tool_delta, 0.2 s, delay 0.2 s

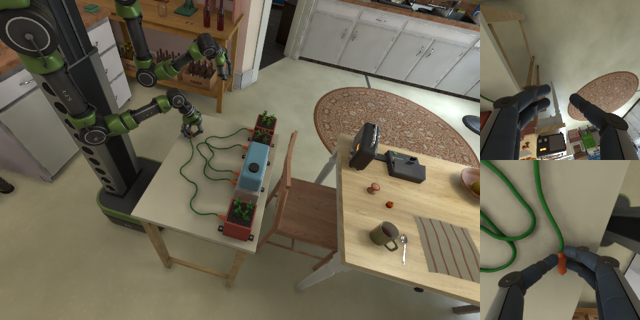R -148 852 830, -7 100 3, -100 -7 -3, 7, tips 0 -10 142, 12 13 145, -12 14 146. L 15 686 1145, 38 92 8, 37 -23 90, 29, tips 0 23 146, 12 -23 147, -12 -22 147. Base. Camera 877, 9 77 63, 99 -12 0

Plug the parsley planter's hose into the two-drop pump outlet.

R514487446514494527493t500516491i500485493m500483493 L500500500500500500501t500500500i500500500m500500500 B500500500
